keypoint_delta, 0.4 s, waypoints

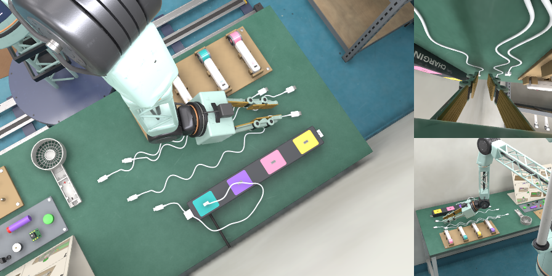R 191 990 277, 86 47 21, -24 1 97, 30. Base. Camera 1024, 1 98 20, 100 -1 0

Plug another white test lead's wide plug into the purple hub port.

R568491475498502532479501535 B500500500
